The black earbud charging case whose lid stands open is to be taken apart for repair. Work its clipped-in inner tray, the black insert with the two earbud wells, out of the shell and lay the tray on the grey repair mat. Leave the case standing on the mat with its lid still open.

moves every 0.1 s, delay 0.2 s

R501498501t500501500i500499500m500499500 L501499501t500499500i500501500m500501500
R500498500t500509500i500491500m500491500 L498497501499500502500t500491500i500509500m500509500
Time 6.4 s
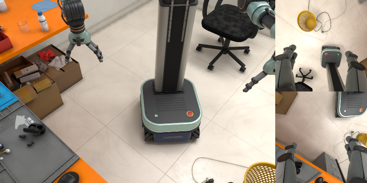C547 R437674465500600500600500505126t500425646i512574647m488574647e418575531 L620674418500600500400500495126t500575645i512426647m488426647e616624497

R498497498499500500500t500512500i500488500m500488500 L495494501498501505500t500488500i500512500m500512500
R496495496498501500500t500511500i500489500m500489500 L492492502497502507500t500489500i500511500m500511500
R494493493t500508499i500490499m500490499 L489490502497503509500t500491500i500511500m500511500
R493491490498501500500t500507500i500489500m500489500 L485488502496503511500t500493500i500511500m500511500
R492489487497502501500t500506500i500490500m500490500 L482485501495503514500t500494500i500511500m500511500
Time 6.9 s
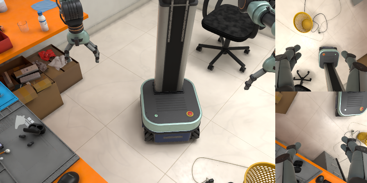C547 R435673463500600499600500504107t500437646i512561647m488561647e417573530 L617672418492600497400492497108t500563646i512438647m488438647e617625498

R489488484497502501500t500506500i500495500m500495500 L480484501494504516500t500494500i500511500m500511500
R487486482497502500500t500507500i500497500m500497500 L480483502494504516500t500494500i500511500m500511500
R486485481496502500500t500500501i500497500m500497500 L479483502494504517500t500493500i500511500m500511500
R485484480495502501500t500509501i500489500m500489500 L479483502494504517500t500492500i500512500m500512500
R485484479496502501500t500502500i500499500m500499500 L479483501494504517500t500491500i500510500m500510500
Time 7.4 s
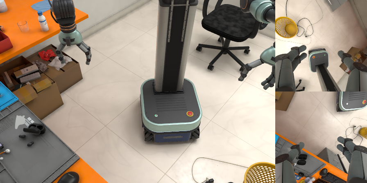C547 R429667454500600494600500501087t500447646i512551647m488551647e417572528 L605664418466593488406466506082t500554646i512454647m488454647e621627502

R485484479496502500500t500509499i500494500m500494500 L479482501494504517500t500491500i500505500m500505500
R485484480496502500500t500499499i500505500m500505500 L479483502494504516500t500491500i500503500m500503500
R485484480496502501500t500498499 L478484502494505517500t500491500i500502500m500502500
R485484480495503501500 L478484501494505517500t500498499i500504499m500504499
R484483479495503501500 L479483501493504517500t500490498i500510498m500510498
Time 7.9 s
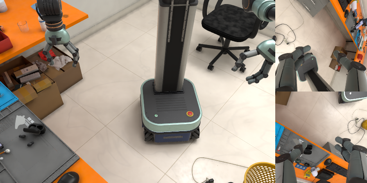C547 R420659442499599486600500497077t500452646i512546647m488546647e418575526 L592654418438577482421441518060t500541646i512465647m488465647e624628505

R484483480496502501500 L479483501494504517500t500496499i500503499m500503499
R485483480496502501500 L478484501494504517500t500489498i500505499m500505499
R485483480496502501500 L478484501494504517500t500501501i500495501m500495501
R484483480496502500500 L478483502494504517500
R484483481496503500500 L478483501493504516500t500505501
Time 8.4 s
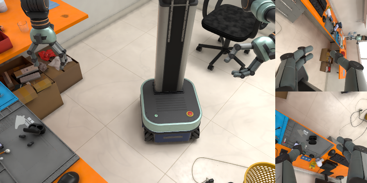C547 R412651430498598479600501493083t500449645i512550647m488550647e421582522 L579645418416551481445423532043t500531644i512471645m488471645e624628507

R484483480495503501500 L477483501493504517500
R485483481496502501500 L478484501494504517500
R485482481496502501500 L477483501494504517500
R485482481496502501500 L478484501494504516500
R485483482496502501500 L477484501493505516500
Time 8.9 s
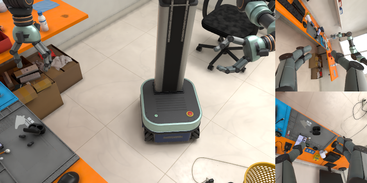C547 R403642418497596472599500488083t500449645i512550647m488550647e425588513 L566636418404521483474414545052t500535645i512467647m488467647e619629507

R487484484496502501500 L478484501494504516500
R488486486497502501500 L478483501494504516500
R490488489497502501500 L480485501495504514500
R492489491 L484488501496503512500
R495491494498501501500 L488491502496502509500
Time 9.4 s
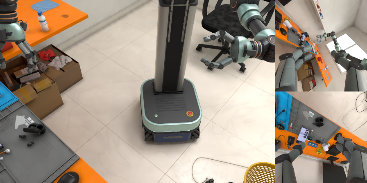C547 R395634408495594466599500485083t500449645i512550647m488550647e429589502 L553626418401490491503417556052t500535645i512467647m488467647e611627503

R497494496 L491492502497502507500
R499496499 L495494502498501505500
L498497501
R501498501
hold
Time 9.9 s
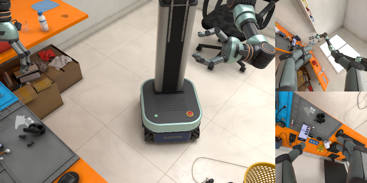C547 R392632405494593464599500484083t500449645i512550647m488550647e431588497 L548622418403476495516421560052t500535645i512467647m488467647e606625500

hold
hold
R502498502
R503497503 L502498503
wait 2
R501498502
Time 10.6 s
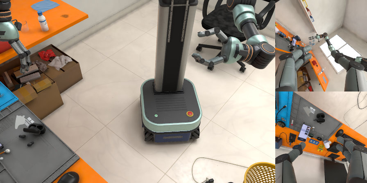C547 R392632405494593464599500484083t500449645i512550647m488550647e430588497 L548622418403476495516421560052t500535645i512467647m488467647e606625500

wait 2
R501500502 L501501501
R501504502e501506498 L501505501e500505497
R501509502e501512498 L502509501e500511498
R501514501e501517498 L501514501e500516498
R501518501e501519498 L501518501e500518498
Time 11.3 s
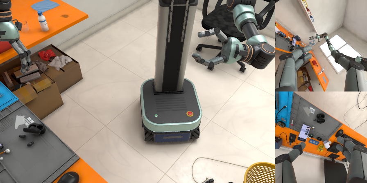C547 R392632405494593464599500484083t500449645i512550647m488550647e430589498 L548623418403476495516421560052t500535645i512467647m488467647e606626500

R501522501e502521498 L501522502e500519498
R501523502e502522498 L501524502e501519497
R502521502e501521499 L501522501e500518497
R502518502e501520498 L501518501e500519497
R501517501e501520498 L501517501e500519498
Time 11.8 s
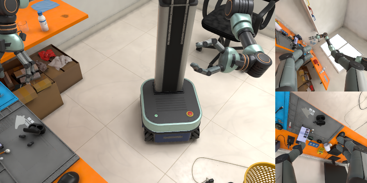C547 R392644405494593464599500484083t500449645i512550647m488550647e431599497 L548635418403476495516421560052t500535645i512467647m488467647e606636500

R501518501e501521498 L501519502e500520498
R501519501e501521498 L501520502e500519498
R501519502e501521498 L501520501e500519498
R501517502e501520498 L501518501e500519498
R502518501e501521498 L501519501e500519498
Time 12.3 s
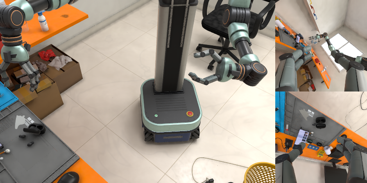C547 R392655405494593464599500484083t500449645i512550647m488550647e431611497 L548646418403476495516421560052t500535645i512467647m488467647e606647500

R502518501e501521498 L501519501e500519498
R501517501e501520498 L501517501e500519498
R501518502e501520498 L501518501e500519498
R501519502e501521498 L501520502e500519498
R501518501e501520498 L501518502e500519498
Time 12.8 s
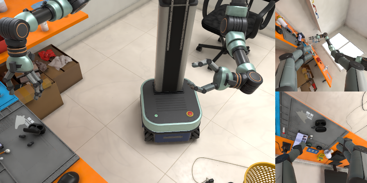C547 R392666405494593464599500484083t500449645i512550647m488550647e431621497 L548657418403476495516421560052t500535645i512467647m488467647e606658500

R501518501e501520498 L501518501e500519498
R501518501e501520498 L501519501e500519498
R501517502e501520498 L501518501e500519498
R501517502e501520499 L501518501e500519498
R501517501e501520498 L501518501e500519498
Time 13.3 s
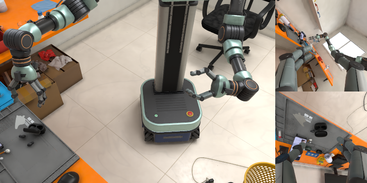C547 R392677405494593464599500484083t500449645i512550647m488550647e431632497 L548668418403476495516421560052t500535645i512467647m488467647e606669500

R501519501e501521498 L501519501e500519498
R501519501e501520498 L501518501e500519498
R501516501e501519498 L501516501e500519499
R501511501e500518498 L501512502e499520499
R501506502e500512499 L500507502e499514499
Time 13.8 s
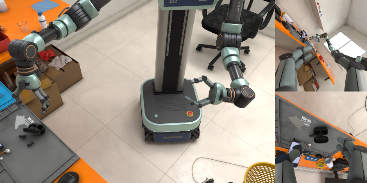C547 R392687405494593464599500484083t500449645i512550647m488550647e431643497 L548678418403476495516421560052t500535645i512467647m488467647e606680500

L500502501
L501500501
hold
R501500501
hold
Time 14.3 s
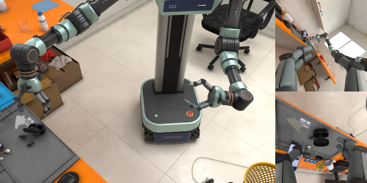C547 R392691405494593464599500484083t500449645i512550647m488550647e430648497 L548682418403476495516421560052t500535645i512467647m488467647e606685500

R501500501t500502500
R501504501499500500500t500506500i500498500m500498500
R500509500498500500500t500502500
R499517498498500500500t500504500
R499523497497500500500t500506500i500495500m500495500
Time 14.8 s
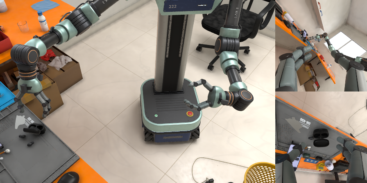C547 R392692405494593464599500484081t500451645i512550647m488550647e430648498 L548682418403476495516421560052t500535645i512467647m488467647e606685500

R500525495497500500500t500509500i500493500m500493500
R499523495498500501500t500497500i500501500m500501500
R500520494i500503500m500503500
R500515494
R500512495
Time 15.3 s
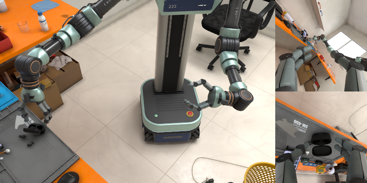C547 R391704403494592460599499484068t500458645i512544647m488544647e434652496 L548682418403476495516421560052t500535645i512467647m488467647e606685500

R500509497499500500500
R500504499t500499500
hold
hold
hold
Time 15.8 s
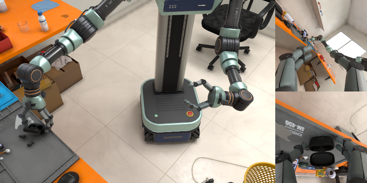C547 R391711400494591460599499484079t500451645i512548647m488548647e437653491 L548682418403476495516421560052t500535645i512467647m488467647e606685500

Rt500504500i500496500m500496500
Rt500512500i500489500m500489500
Ri500488500m500488500
Rt500509500i500490500m500490500
Rt500501500i500499500m500499500
Rt500507499i500497499m500496499
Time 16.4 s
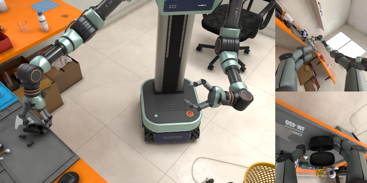C547 R391711400494591459599499484062t500460646i512539647m488540647e437653491 L548682418403476495516421560052t500535645i512467647m488467647e606685500

Rt500514498i500492499m500491499
Rt500515497i500490498m500489498
Rt500517497i500487498m500486498
Rm500485498
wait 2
R502491503 L500499500
R504483505
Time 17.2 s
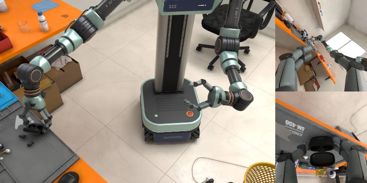C547 R391711400494591459599499484060t500461645i512538646m488539647e437653491 L548682418403476495516421560052t500535645i512467647m488467647e606685500

R510475508501501498500 L500499501500501501500
R519471510502502495500
R533475509504504492500 L501499501500500500500
R547483508505506488500
R553488506506507486500
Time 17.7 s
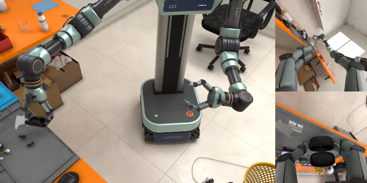C547 R397701403497592462598495482060t500461645i512538646m488539647e433652497 L548682418403475496517421559052t500535645i512467647m488467647e606685499

R553490506506506486500
R554490506506506486500
R553490506506507486500
R555490506506507485500
R555490506506507485500
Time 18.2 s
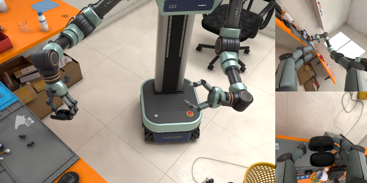C547 R425695406515594471592475468060t500461645i512538646m488539647e433655500 L548682418403476495517421559052t500535645i512467647m488467647e606685499

R553491506506506486500
R553491506506506486500
R553490506506507486500
R553490506506507486500
R553491506506506486500
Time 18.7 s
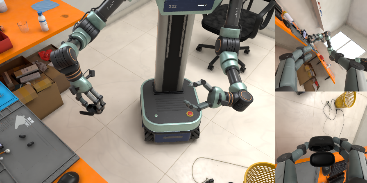C547 R455690409537591478577457453060t500461645i512538646m488539647e438660498 L548682418403476495517421559052t500535645i512467647m488467647e606685499

R553491507506506486500
R554491507506507485500
R553491506506507486500
R552491506506506486500
R554491506506506486500
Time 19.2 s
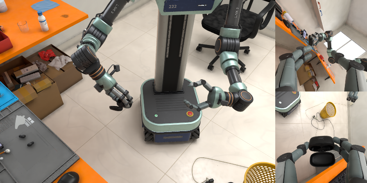C547 R484686413556581482558446438060t500461645i512538646m488539647e446668497 L548682418403476495517421559052t500535645i512467647m488467647e606685499

R553491506506507487500
R552491507505507486500
R553491507505507486500
R552491507506506487500
R550494506505505489500
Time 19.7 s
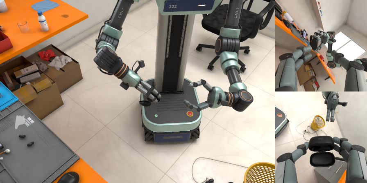C547 R513681416573566482535442426060t500461645i512538646m488539647e460678497 L548682418403476495517421559052t500535645i512467647m488467647e606685499

R546497505503504491500
R540500504502503494500
R534503503
R524504502500500499500
R518503502
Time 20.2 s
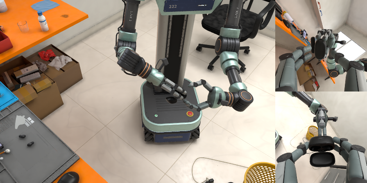C547 R538680418581555481519443420060t500461645i512538646m488539647e481687498 L548682418403476495517421559052t500535645i512467647m488467647e606685499

R509501502
hold
hold
hold
hold
hold
